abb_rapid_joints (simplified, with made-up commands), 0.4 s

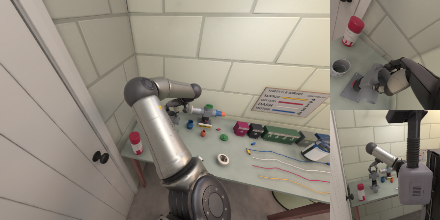R joints 121 16 -78 102 -85 85 56, 329 -501 176, 0 3 -100, 99 12 0, 40, tips 14 12 105, 19 65 105, 4 66 106, -10 59 102. Torso joints 696. Base. Head -57 41. Camera 96 -73 641, 41 -63 -66, -84 -54 0
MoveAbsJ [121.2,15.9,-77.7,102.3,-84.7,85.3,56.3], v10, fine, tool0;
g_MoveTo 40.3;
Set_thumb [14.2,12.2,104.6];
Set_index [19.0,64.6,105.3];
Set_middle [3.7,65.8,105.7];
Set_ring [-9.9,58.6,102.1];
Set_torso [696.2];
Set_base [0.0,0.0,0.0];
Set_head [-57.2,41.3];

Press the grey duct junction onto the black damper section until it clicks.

MoveAbsJ [120.7,16.1,-77.2,102.3,-84.4,84.9,55.8], v10, fine, tool0;
g_MoveTo 25.6;
Set_thumb [17.0,54.9,87.4];
Set_index [17.1,37.8,97.2];
Set_middle [3.7,48.8,100.5];
Set_ring [-9.3,53.3,100.9];
Set_base [-0.1,-0.1,0.0];
